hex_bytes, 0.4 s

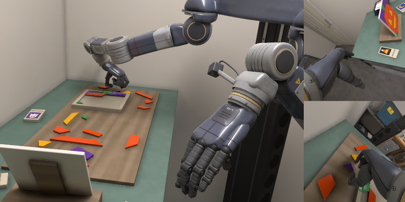R -140 484 1444, 0 100 0, 100 0 -10, 22, tips 16 21 106, 16 73 108, 6 43 74, -10 40 66, -21 39 60. L 122 319 492, 0 100 0, 80 0 60, 96, tips 15 12 123, 21 -106 124, 4 -106 125, -13 -107 122, -28 -104 102. Base. Camera 517, 2 35 94, 100 -7 0

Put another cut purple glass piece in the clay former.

84282B870800800800CA48078237FD80C7E37EE8008008008008008008008008007FB7FE802800800800000800800800800800800800800800800800800800800800800800800
